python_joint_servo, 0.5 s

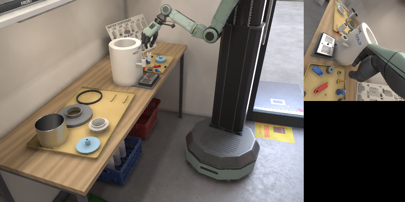R joints 90 14 101 30 -87 -69, 189 -548 992, -7 -27 -96, 94 -34 3, 8, tips 20 36 149, 21 76 150, 8 52 89, -13 49 79. Torso joints 772. Base. Camera 1676 371 1683, -71 -44 -55, -50 86 -4
arm.servo_j([1.563, 0.249, 1.770, 0.529, -1.511, -1.198])
arm.gripper.move(0.008)
arm.move_thumb(0.020, 0.036, 0.149)
arm.move_index(0.021, 0.076, 0.150)
arm.move_middle(0.008, 0.052, 0.089)
arm.move_ring(-0.013, 0.049, 0.079)
torso.move(0.772)
base.move(0.000, 0.000, 0.000)

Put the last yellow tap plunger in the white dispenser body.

arm.servo_j([1.615, 0.330, 1.421, 0.563, -1.261, -1.423])
arm.gripper.move(0.009)
arm.move_index(0.021, 0.075, 0.150)
arm.move_middle(0.007, 0.052, 0.089)
